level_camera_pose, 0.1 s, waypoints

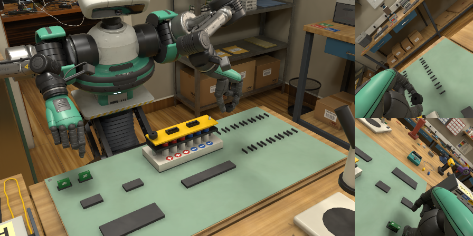R -261 485 725, 4 100 -7, 51 -8 -86, 19, tips 15 23 125, 15 71 125, 6 44 74, -10 40 66, -22 39 59. L 129 442 855, 1 100 0, -85 1 -52, 9, tips 15 -30 124, 15 -64 125, 7 -45 63, -10 -43 56, -22 -42 51. Base. Camera 1475, -1 49 87, 100 3 0
R435621431504600493551492414019t500500500i500500500m500500500r500500500l500500500 L532610464501600500415501448009t500500500i500500500m500500500r500500500l500500500 B500500500

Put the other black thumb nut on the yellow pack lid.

R435621431505600493550491414019i500501501 L523615472500600500430500429000t501488497i502512497r500501501l501501501
